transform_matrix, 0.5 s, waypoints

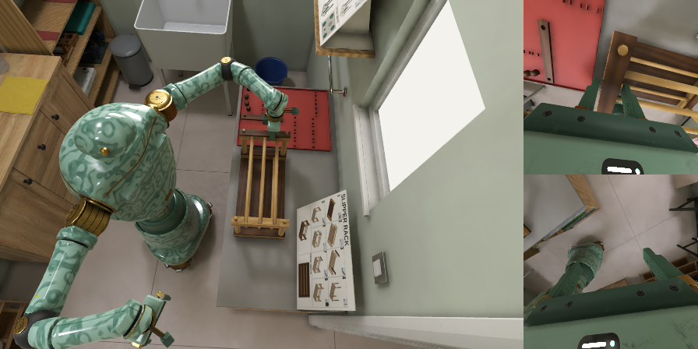R 404 -424 310, 0 0 -100, 0 -100 0, 110. L 492 374 225, 0 0 -100, 31 -95 0, 40. Base. Camera 660 -317 1297, -12 41 -90, 94 35 3
right matrix: 1.000 0.001 -0.003 0.404 0.001 -1.000 0.003 -0.424 -0.003 -0.003 -1.000 0.310; gripper: 0.110
left matrix: 0.951 0.308 -0.005 0.492 0.308 -0.951 0.002 0.374 -0.004 -0.003 -1.000 0.225; gripper: 0.040
base: 0.000 0.000 0.000

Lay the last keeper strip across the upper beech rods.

right matrix: 1.000 0.000 0.000 0.404 0.000 -1.000 -0.001 -0.424 0.000 0.001 -1.000 0.310
left matrix: 0.954 0.300 0.006 0.488 0.300 -0.954 0.001 0.381 0.006 0.001 -1.000 0.264
base: 0.000 -0.001 0.001
